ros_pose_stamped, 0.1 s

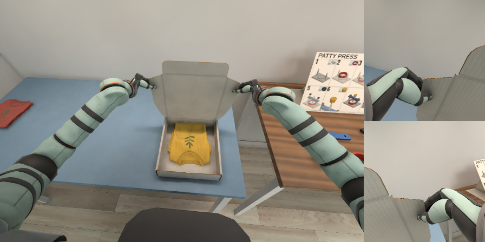R 602 -166 293, 42 70 -58, 86 -51 0, 0, tips 10 34 105, 17 44 105, 3 47 107. L 600 172 293, 42 -70 -58, -85 -52 1, 0, tips 11 -32 104, 17 -42 105, 3 -46 106. Base. Head 5 50. Camera 78 7 715, 63 6 -78, 9 -100 0
right_pose: {position: {x: 0.6021, y: -0.1664, z: 0.2931}, orientation: {x: -0.772, y: -0.439, z: -0.399, w: 0.228}}
right_gripper: {position: 0.0000}
right_thumb: {thumb_x: 0.0104, thumb_y: 0.0341, thumb_z: 0.1047}
right_index: {index_x: 0.0170, index_y: 0.0443, index_z: 0.1046}
right_middle: {middle_x: 0.0030, middle_y: 0.0474, middle_z: 0.1074}
left_pose: {position: {x: 0.6003, y: 0.1724, z: 0.2933}, orientation: {x: 0.775, y: -0.433, z: 0.399, w: 0.228}}
left_gripper: {position: 0.0000}
left_thumb: {thumb_x: 0.0110, thumb_y: -0.0316, thumb_z: 0.1041}
left_index: {index_x: 0.0175, index_y: -0.0416, index_z: 0.1053}
left_middle: {middle_x: 0.0034, middle_y: -0.0456, middle_z: 0.1064}
base: {forward: 0.0000, left: 0.0000, turn_left: 0.000}
head: {pan: 0.087, tilt: 0.872}

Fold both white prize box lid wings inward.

right_pose: {position: {x: 0.5971, y: -0.1620, z: 0.2924}, orientation: {x: -0.801, y: -0.384, z: -0.414, w: 0.200}}
right_thumb: {thumb_x: 0.0154, thumb_y: 0.0461, thumb_z: 0.1007}
right_index: {index_x: 0.0168, index_y: 0.0401, index_z: 0.1028}
right_middle: {middle_x: 0.0038, middle_y: 0.0366, middle_z: 0.1019}
left_pose: {position: {x: 0.5952, y: 0.1676, z: 0.2927}, orientation: {x: 0.804, y: -0.378, z: 0.414, w: 0.200}}
left_thumb: {thumb_x: 0.0154, thumb_y: -0.0426, thumb_z: 0.1011}
left_index: {index_x: 0.0164, index_y: -0.0337, index_z: 0.1017}
left_middle: {middle_x: 0.0041, middle_y: -0.0398, middle_z: 0.1032}
head: {pan: 0.090, tilt: 0.872}
